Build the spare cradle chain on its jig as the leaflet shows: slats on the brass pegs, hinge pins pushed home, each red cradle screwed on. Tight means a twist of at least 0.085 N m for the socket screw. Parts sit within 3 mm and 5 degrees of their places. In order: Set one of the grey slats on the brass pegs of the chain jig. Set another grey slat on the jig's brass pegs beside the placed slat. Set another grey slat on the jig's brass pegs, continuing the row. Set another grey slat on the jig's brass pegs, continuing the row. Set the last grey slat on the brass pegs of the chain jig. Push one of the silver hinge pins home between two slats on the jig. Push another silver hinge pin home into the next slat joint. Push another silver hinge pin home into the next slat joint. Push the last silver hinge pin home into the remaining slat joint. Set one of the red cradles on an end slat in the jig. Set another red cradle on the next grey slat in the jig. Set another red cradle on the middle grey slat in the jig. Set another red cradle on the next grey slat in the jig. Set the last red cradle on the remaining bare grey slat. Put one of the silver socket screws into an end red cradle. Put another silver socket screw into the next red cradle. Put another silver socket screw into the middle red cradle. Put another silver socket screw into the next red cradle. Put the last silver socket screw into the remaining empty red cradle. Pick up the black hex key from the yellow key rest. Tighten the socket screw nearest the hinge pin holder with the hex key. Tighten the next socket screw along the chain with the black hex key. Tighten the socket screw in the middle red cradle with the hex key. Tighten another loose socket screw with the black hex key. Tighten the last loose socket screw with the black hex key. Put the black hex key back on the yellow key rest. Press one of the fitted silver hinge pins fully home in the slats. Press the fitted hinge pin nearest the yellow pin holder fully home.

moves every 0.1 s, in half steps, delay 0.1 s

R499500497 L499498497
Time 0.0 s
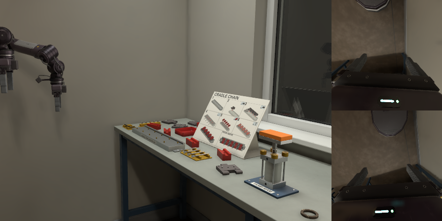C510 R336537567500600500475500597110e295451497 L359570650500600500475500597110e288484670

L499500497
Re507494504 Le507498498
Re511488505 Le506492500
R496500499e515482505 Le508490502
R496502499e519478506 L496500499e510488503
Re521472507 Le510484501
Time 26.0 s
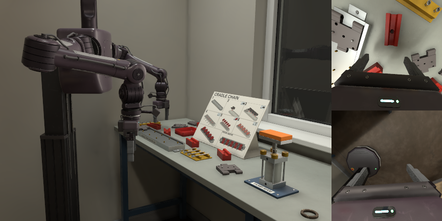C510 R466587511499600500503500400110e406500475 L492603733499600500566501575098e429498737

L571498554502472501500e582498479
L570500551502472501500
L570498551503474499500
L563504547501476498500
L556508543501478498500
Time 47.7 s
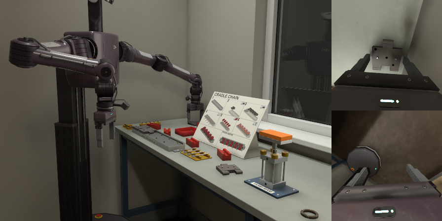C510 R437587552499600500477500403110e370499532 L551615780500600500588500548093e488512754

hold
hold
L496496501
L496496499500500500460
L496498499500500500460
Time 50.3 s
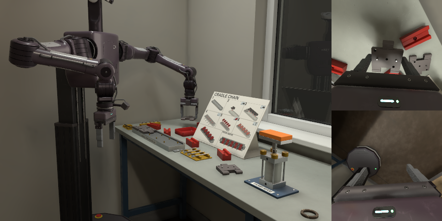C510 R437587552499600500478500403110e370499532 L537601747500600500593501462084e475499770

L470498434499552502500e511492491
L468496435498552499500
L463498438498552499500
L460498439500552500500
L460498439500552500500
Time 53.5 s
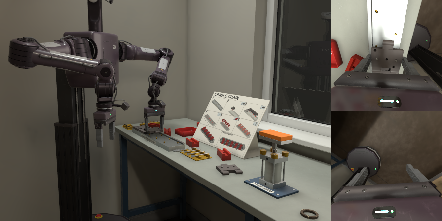C510 R437587552499600500477500403110e370499532 L482605678500600500411500453084e497503742

hold
L497500501
L499504502501500498500
L499506502
L499508502
L501508503
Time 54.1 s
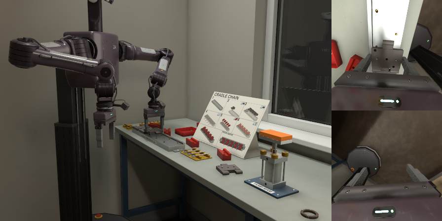C510 R437587552499600500477500403110e370499532 L482606678501600501412501453084e497503742

L502506501
L500506500
L497508501
L497508501
L499508502
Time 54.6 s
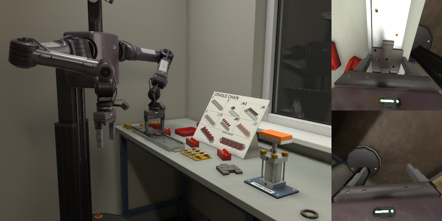C510 R437587552499600500478500403110e370499532 L483608678501600500412501453084e497504741

L499506502
L497508501
L497508501
L499506502
L499498502500500500500
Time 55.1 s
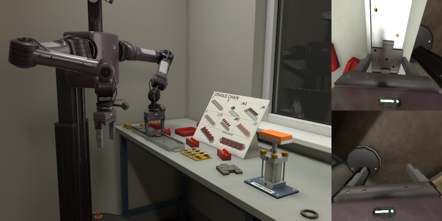C510 R437587552499600500477500403110e370499532 L483610678501600501411501454084e497506741

hold
hold
hold
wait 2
L497500501500500500514
hold
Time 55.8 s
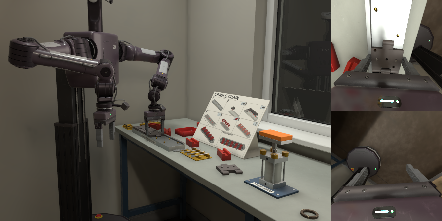C510 R437587552499600500478500403110e370499532 L483610678501600501411501454084e497506741

hold
hold
hold
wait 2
L499490504
L499476504
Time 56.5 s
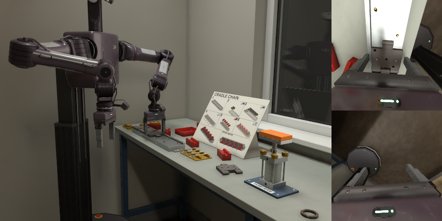C510 R437587552499600500477500403110e370499532 L483610678501600501411501454098e497506741

L505470512497492501500
L514476523497482501500
L524484539500470500500
L531490554500460500500
L539494564500452500500
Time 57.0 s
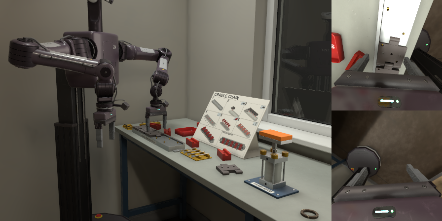C510 R437587552499600500478500403110e370499532 L486604682501600500418500442098e494502748

L542496568500448500500
L545498571500446500500
L547498571500444500500
L547498569501442498500
L548500567501442498500
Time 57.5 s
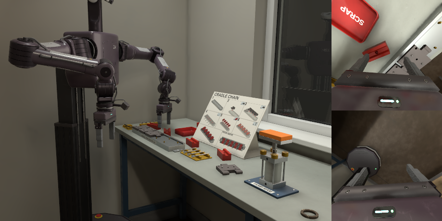C510 R437587552499600500477500403110e370499532 L498603701500600500456500410098e481500764

L552500562500442500500
L558498556500442500500e488492511
L564498549500440500500e503492499
L568500542501440498500
L571500533501440498500
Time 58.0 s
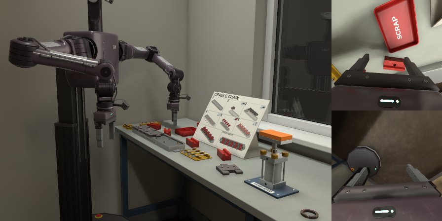C510 R437587552499600500477500403110e370499532 L514603717500600500512500401098e475498769

L574498525500440500500
L578498518500442500500
L581498510500444500500
L580498506501444498500
L583498503501444498500
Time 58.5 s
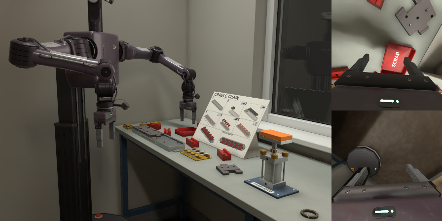C510 R437587552499600500478500403110e370499532 L533603723500600500559500420098e482500763

L581498502500444500500
L579498502500446500500
L574502504501450498500
L568508504501452498500
L552512502501464498500
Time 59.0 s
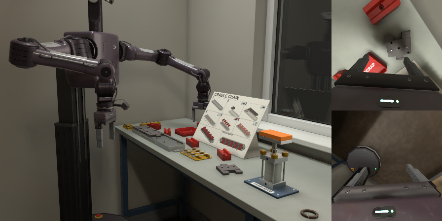C510 R437587552499600500478500403110e370499532 L556603724500600500592500461098e494504747

L531516501501478498500
L514510502501490498500
L503502503
L499498504500500500500
L497498501
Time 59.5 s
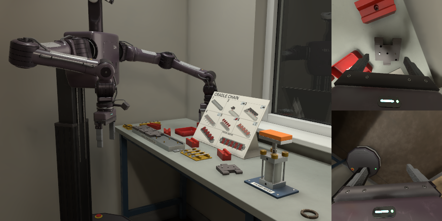C510 R437587552499600500478500403110e370499532 L566607724501600500599499484098e499508737

hold
hold
hold
hold
L496498501
hold
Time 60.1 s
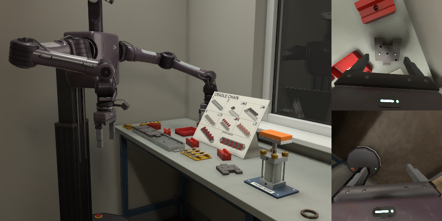C510 R437587552499600500477500403110e370499532 L567607724500600500599500484098e499508736

hold
L498508499500494500500
L501518498500492500500
L501528498500494500500
L497534501502496501500
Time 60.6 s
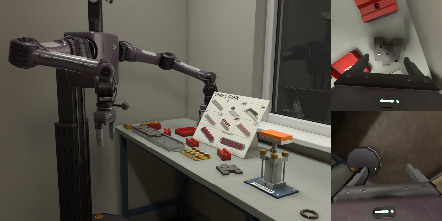C510 R437587552499600500477500403110e370499532 L567609724500600500599500487098e499510735

L497532501
L496526499
L496512501
L495502503
hold
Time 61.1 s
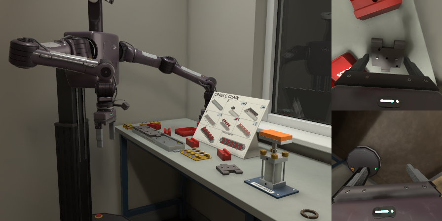C510 R437587552499600500477500403110e370499532 L567617724500600501599500489098e500515729

hold
L497498501500500500460
L497498501500500500460
L496498501500500500460
L494498500498500499460
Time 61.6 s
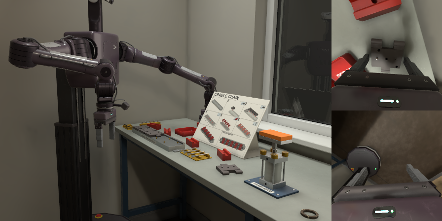C510 R437587552499600500477500403110e370499532 L567617724500600501599500489091e500515728

L496498501498500499490
L496498501500500500490
L496496501500500500490
L497486501
L497474501
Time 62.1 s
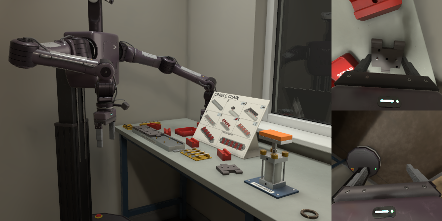C510 R437587552499600500477500403110e370499532 L567616724500600500599500489084e500515729

L490462505
L480454511e492464546
L469452524500502500500
L458456533500504500500
L450462541500506500500
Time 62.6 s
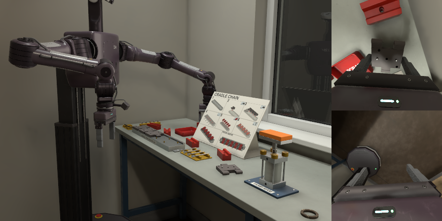C510 R437587552499600500477500403110e370499532 L564607727500600500599500489084e497507741

L444466545499506502500
L436470551499506502500
L433472554498506499500
L433474554498506499500
L439476548499506502500
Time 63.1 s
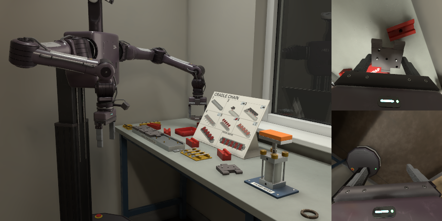C510 R437587552499600500477500403110e370499532 L550599738500600500599500484084e483501762

L456484534
L474490521500502500500
L489494509
hold
hold
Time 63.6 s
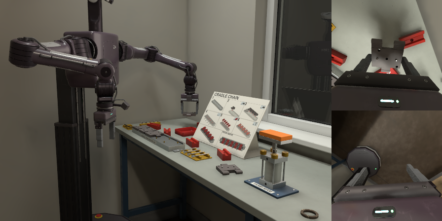C510 R437587552499600500477500403110e370499532 L538594748500600500598500480084e473499771

B500499501
B502494503
B504487506
B506480509
B508474512
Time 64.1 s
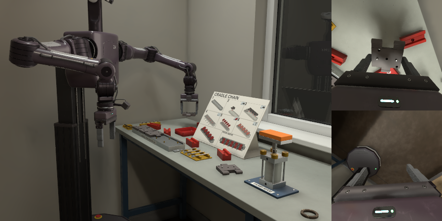C510 R438587550499600500478500402110e371499529 L537595748500600499598500481084e472499769

B510468515
B512463517
B513458520
B515453522
L496498499 B517448525
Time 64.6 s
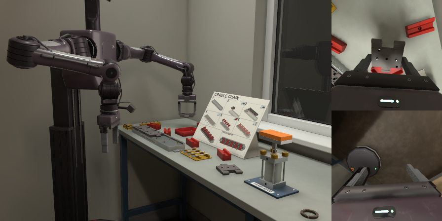C510 R445587533499600500484500401110e379499508 L532594736500600500599500487084e466499754

B518444526
B519441528
B520439529
B521436530
B521434531
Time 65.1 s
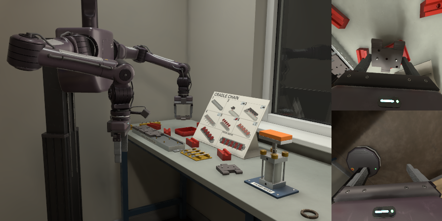C510 R459587506499600500495500400110e397499474 L525594716500600500600500497084e457499727

B522434532
B522434532
B521434531
B521435530
B521437530
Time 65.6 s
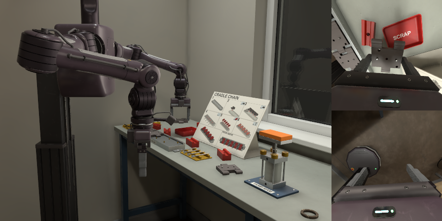C510 R480587476499600500507500400110e421499437 L519595693500600500600500509084e450499696

B520439529
B519442528
B517446526
B516450524
B515454522
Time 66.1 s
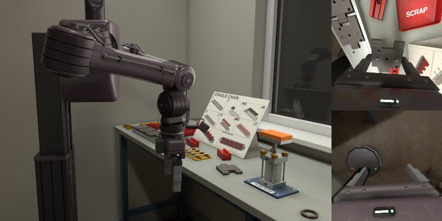C510 R501587451499600500518500402110e447499406 L517594671500600500598500520084e448499667

B513458519
B511464517
B509470514
B507476511
B505483508
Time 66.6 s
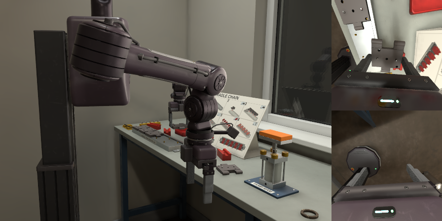C510 R517587436499600500525500403110e466499388 L516594657500600500596500527084e448499647

B503489505
hold
hold
hold
hold
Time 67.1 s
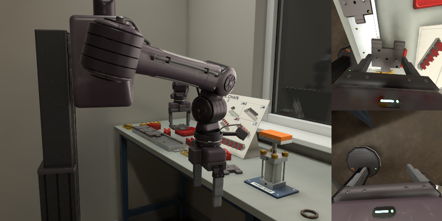C510 R520587433499600500526500404110e470499383 L516594653500600500596500529084e448499643

hold
hold
hold
hold
hold
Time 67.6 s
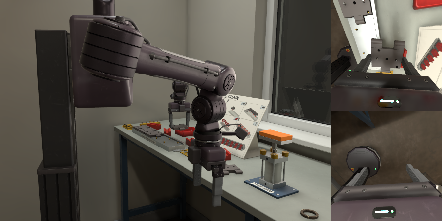C510 R520587433499600500526500404110e470499383 L516594654500600500596500529084e448499643

L485502502500496500500
L469506505500492500500
L445512510500488500500
L426518515500484500500
L420526515500482500500
